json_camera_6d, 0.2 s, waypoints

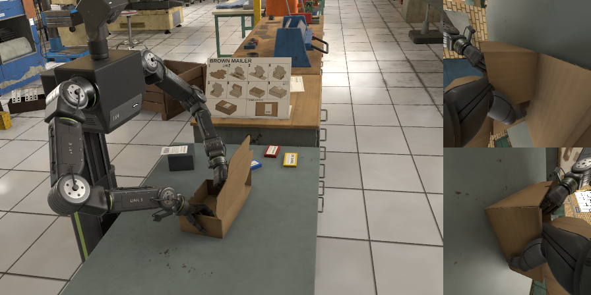R -54 273 1470, 59 80 4, 37 -32 87, 13, tips 13 27 105, 18 53 105, 4 52 105, -10 50 103, -23 53 92. L 38 179 1662, 68 73 7, 45 -49 74, 2, tips 13 -28 104, 17 -43 105, 4 -42 104, -11 -40 103, -23 -41 92. Base. Camera 900, -6 -90 -43
{"right": {"position": [-0.054, 0.273, 1.470], "rotation": [-0.715, 0.500, 0.488, 0.370, -0.321, 0.872], "gripper": 0.013, "thumb": [0.013, 0.027, 0.105], "index": [0.018, 0.053, 0.105], "middle": [0.004, 0.052, 0.105], "ring": [-0.010, 0.050, 0.103], "little": [-0.023, 0.053, 0.092]}, "left": {"position": [0.038, 0.179, 1.662], "rotation": [-0.573, 0.477, 0.666, 0.452, -0.494, 0.742], "gripper": 0.002, "thumb": [0.013, -0.028, 0.104], "index": [0.017, -0.043, 0.105], "middle": [0.004, -0.042, 0.104], "ring": [-0.011, -0.040, 0.103], "little": [-0.023, -0.041, 0.092]}, "base": [0.000, 0.000, 0.000]}

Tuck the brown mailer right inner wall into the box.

{"right": {"position": [-0.054, 0.281, 1.473], "rotation": [-0.714, 0.503, 0.487, 0.370, -0.319, 0.872], "gripper": 0.008, "thumb": [0.013, 0.028, 0.105], "index": [0.018, 0.049, 0.105], "middle": [0.004, 0.048, 0.105], "ring": [-0.010, 0.044, 0.103], "little": [-0.023, 0.047, 0.092]}, "left": {"position": [0.039, 0.177, 1.662], "rotation": [-0.562, 0.484, 0.670, 0.459, -0.492, 0.740], "gripper": 0.006, "thumb": [0.013, -0.026, 0.104], "index": [0.017, -0.045, 0.105], "middle": [0.004, -0.046, 0.104], "ring": [-0.011, -0.043, 0.103], "little": [-0.023, -0.045, 0.092]}, "base": [0.000, 0.000, 0.000]}
